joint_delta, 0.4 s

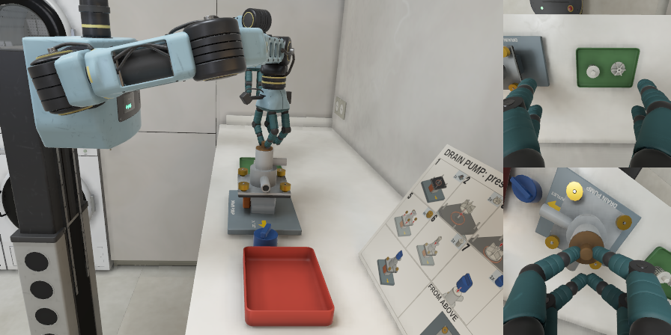R joints 105 13 -97 85 105 -87 -50, 464 11 206, 0 0 -100, -51 86 0, 10, tips 19 -14 131, 19 13 131, -19 6 129, -19 -6 129. L joints 105 64 -84 110 103 -106 -41, 428 271 278, 0 0 -100, -1 100 0, 112, tips 19 66 131, 19 -66 131, -19 -66 131, -19 66 131. Torso joints 807. Base. Camera 377 -920 463, 4 94 -34, 100 -3 4

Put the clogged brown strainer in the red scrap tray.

R508500508496507489498490t500515494i500477489m500483491r500518491 Lt500500500i500500500r500500500 B500500500
